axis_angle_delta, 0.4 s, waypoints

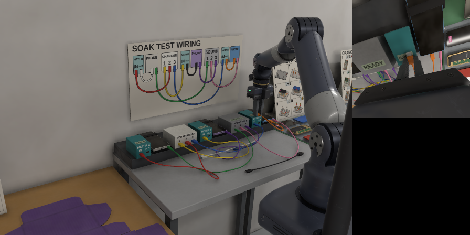R 569 -245 103, 1 1 -100, -1 -100 -1, 16. Base. Camera -379 798 591, 78 -51 -35, -54 -84 1

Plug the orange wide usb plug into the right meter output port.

position: -0.1 0.0 -0.5; rotation: -0.93 -0.15 0.35 0.6; gripper: 0.6
base: 0.0 0.0 0.0
